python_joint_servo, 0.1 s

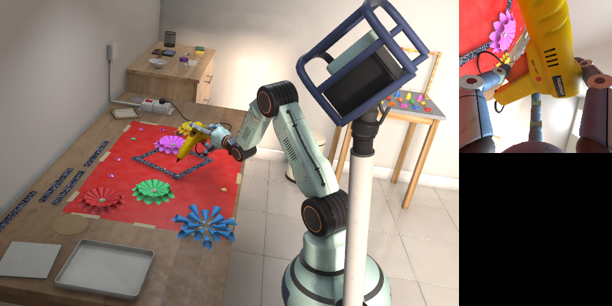R joints 54 35 110 -11 -56 15, 415 -564 939, 69 -71 -13, 7 -11 99, 75, tips 0 -52 146, 61 33 147, -13 9 145. Torso joints 158. Base. Camera 218 1137 1722, 4 -89 -45, -99 -11 13
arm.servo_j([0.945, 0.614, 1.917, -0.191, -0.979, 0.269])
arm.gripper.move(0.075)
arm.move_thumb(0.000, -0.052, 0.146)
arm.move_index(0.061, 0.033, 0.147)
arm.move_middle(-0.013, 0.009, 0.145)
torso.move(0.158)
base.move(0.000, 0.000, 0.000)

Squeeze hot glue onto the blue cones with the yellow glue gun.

arm.servo_j([0.884, 0.752, 1.740, 0.107, -0.869, 0.325])
arm.gripper.move(0.060)
arm.move_thumb(0.000, -0.041, 0.145)
arm.move_index(0.056, 0.030, 0.148)
arm.move_middle(-0.011, 0.002, 0.143)
